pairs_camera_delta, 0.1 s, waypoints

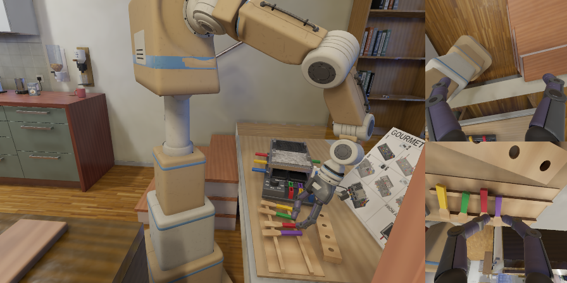R 248 228 660, -43 85 32, 0 36 -93, 21, tips 0 -19 146, 0 18 146. L -234 -149 1327, -2 93 36, 27 -34 90, 126, tips 0 90 136, 0 -90 137. Base. Camera 515, 3 -94 -35

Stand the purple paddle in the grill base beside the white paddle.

R: position x=-1 y=+2 z=-3 rotation rx=-0.3 ry=-1.0 rz=+1.9 grip=-1 thumb thumb_x=+0 thumb_y=+1 thumb_z=+0 index index_x=+0 index_y=-1 index_z=+0 | L: position x=-1 y=+0 z=+0 rotation rx=-0.1 ry=+0.0 rz=+0.0 grip=-1 thumb thumb_x=+0 thumb_y=+1 thumb_z=-1 index index_x=+0 index_y=+0 index_z=+0 | base forward=+0 left=+0 turn_left=+0.1
